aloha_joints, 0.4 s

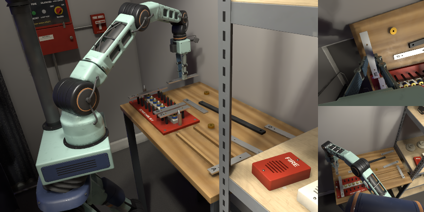R joints -37 54 11 53 -10 73 34, 519 439 89, 0 0 -100, 20 -98 0, 24. Torso joints 336. Base. Camera 109 -840 577, 19 88 -44, 96 -25 -10
[-0.643, 0.943, 0.199, 0.924, -0.168, 1.280, 0.602, 0.17, 0.336, 0.000, 0.000, 0.000]

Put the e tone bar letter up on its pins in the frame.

[-0.592, 0.645, 0.244, 1.422, -0.168, 1.098, 0.659, 0.12, 0.335, 0.000, 0.000, 0.000]
